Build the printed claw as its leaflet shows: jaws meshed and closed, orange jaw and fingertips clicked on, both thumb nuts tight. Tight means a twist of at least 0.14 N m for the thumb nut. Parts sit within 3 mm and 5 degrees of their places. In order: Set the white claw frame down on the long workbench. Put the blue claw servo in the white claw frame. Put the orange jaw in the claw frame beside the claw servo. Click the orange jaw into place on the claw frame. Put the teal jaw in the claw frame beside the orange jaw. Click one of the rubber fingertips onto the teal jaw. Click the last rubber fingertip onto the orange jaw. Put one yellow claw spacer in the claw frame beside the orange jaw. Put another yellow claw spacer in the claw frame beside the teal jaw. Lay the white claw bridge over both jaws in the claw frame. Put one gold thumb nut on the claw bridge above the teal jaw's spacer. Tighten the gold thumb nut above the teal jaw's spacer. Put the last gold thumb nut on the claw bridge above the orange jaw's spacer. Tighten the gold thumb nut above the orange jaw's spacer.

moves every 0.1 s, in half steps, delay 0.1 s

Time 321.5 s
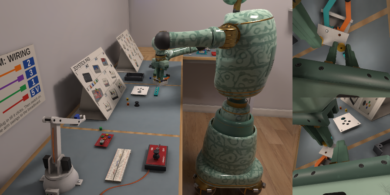C525 R514621611464536414408500538000e602588681 L523628603500600500565500424021e521551534

L498500500500602502500
L498500500498602500500
L498500500498602500500
L498500500498604502500
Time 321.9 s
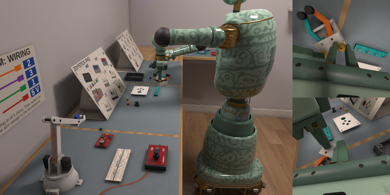C525 R514621611464536414408500538000e602588681 L523628603500600500483500401021e521547536

L498500502498602502500
L498500502498594500500
L498500500500558500500
L498500500500520502500
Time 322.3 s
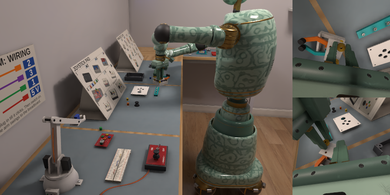C525 R514621611464536414408500538000e602588681 L523628603500600500425500434021e521543537

hold
hold
L498500502500500500510
L498500502500500500509
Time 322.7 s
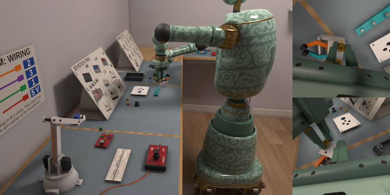C525 R514621611464536414408500538000e602588681 L523628603500600500414500448021e521543537

hold
hold
L500500500500476500500
L500500500500434500500
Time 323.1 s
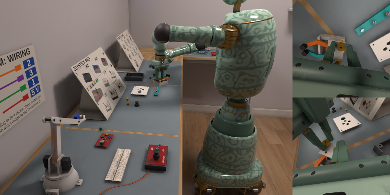C525 R514621611464536414408500538000e602588681 L522628604500600500414500448030e521543538

L500500500500406500500
L500500500500398500500
L500502500500398500500
L500502498500398500500
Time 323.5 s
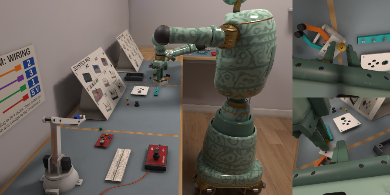C525 R514621611464536414408500538000e602588681 L523628604500600499461499408030e521546537

L498500500502398500500
L498500500502398500500
L500500500500398500500
L500500500500398500500
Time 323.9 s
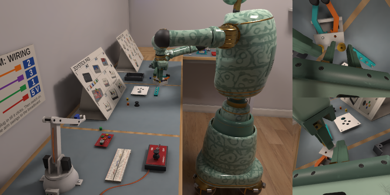C525 R514621611464536414408500538000e602588681 L522628603500600500538500407030e521550535

L500500500500398500500
L500502500502400500500
L498500500502398500500
L498500500500398500500
